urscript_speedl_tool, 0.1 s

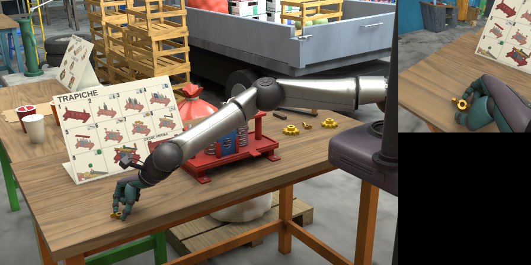R -255 690 1142, -35 90 -25, -58 0 81, 17, tips 15 24 124, 15 70 126, 6 43 74, -10 40 66, -21 39 60. Base. Camera 707, -2 37 93, 100 5 0

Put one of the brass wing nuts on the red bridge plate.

speedl(in_tool([0.000, 0.000, 0.000, 0.00, 0.00, 0.00]), a=5)
rq_move(225)
set_thumb([0.001, 0.022, 0.000])
set_index([0.001, -0.021, 0.001])
set_middle([0.000, 0.000, 0.000])
set_ring([0.000, 0.000, 0.000])
set_little([0.000, 0.000, 0.000])
set_base([0.000, 0.000, 0.00])
